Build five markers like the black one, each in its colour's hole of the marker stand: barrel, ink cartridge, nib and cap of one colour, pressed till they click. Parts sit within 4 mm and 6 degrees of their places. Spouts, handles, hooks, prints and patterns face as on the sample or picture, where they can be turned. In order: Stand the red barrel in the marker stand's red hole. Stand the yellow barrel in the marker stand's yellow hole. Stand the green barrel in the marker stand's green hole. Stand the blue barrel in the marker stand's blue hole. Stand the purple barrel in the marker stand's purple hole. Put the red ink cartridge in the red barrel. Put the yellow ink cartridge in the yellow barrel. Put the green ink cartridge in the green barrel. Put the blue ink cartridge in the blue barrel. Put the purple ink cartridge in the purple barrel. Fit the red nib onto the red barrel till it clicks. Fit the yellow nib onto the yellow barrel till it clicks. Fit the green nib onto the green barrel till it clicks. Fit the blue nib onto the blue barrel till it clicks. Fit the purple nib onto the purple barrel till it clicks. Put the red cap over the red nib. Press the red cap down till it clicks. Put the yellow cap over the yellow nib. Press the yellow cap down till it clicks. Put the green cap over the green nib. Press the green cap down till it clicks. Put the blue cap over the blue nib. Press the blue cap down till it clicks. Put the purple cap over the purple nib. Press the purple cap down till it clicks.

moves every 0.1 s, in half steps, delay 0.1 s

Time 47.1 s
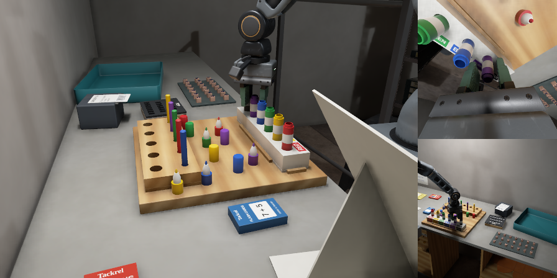C525 R526575459500600499407501537036e579466428

hold
R500482500500500500490
R500460500
R500436500500502500500
R497422497500506500500
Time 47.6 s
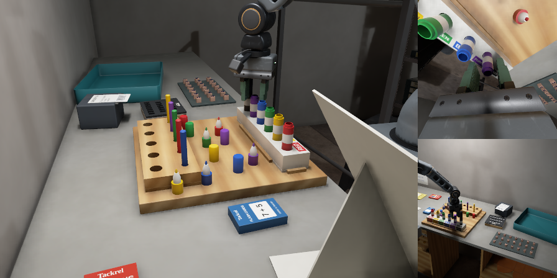C525 R526569459500600499407501537035e581465427

R484424484500516500500
R470440468500526500500
R449464449500532500500
R437484437500536500500
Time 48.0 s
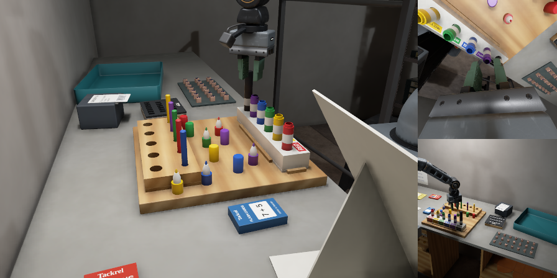C525 R520555454500600500415500552026e586462421

R430500430499538498500
R430510430500538500500
R430512430498538501500
R430512428498536501500
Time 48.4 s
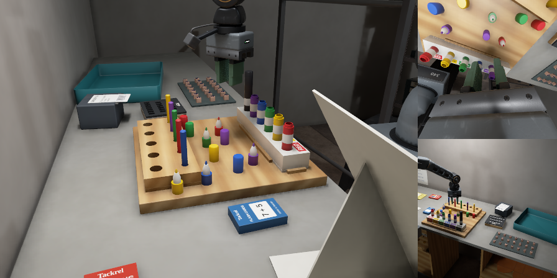C525 R507555441501600500429500571026e580464419

R430512428498536501500
R430512430500538500500
R431512432500538500500
R434512434501538502500
